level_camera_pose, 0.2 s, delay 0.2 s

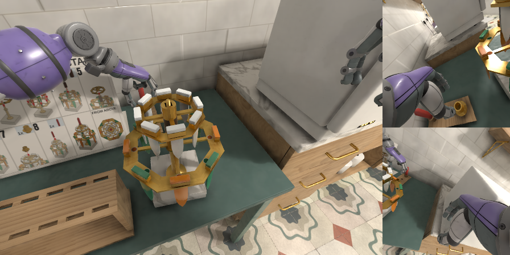R 269 142 230, 0 100 0, -10 0 99, 41, tips 15 19 124, 23 75 125, 7 75 126, -10 40 66. L -156 331 451, 0 100 -1, -83 0 -55, 45, tips 15 -17 125, 24 -77 125, 7 -77 126, -10 -40 66. Base. Camera 1216, 0 71 70, 100 0 0
R567535308500600500490500599041t500500500i500500500m500500500r500500500 L461583363500600499417500445045t500500500i500500500m500500500r500500500 B500500500

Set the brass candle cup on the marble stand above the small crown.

Rt500499500 L461598365500600500413499451046r500499499
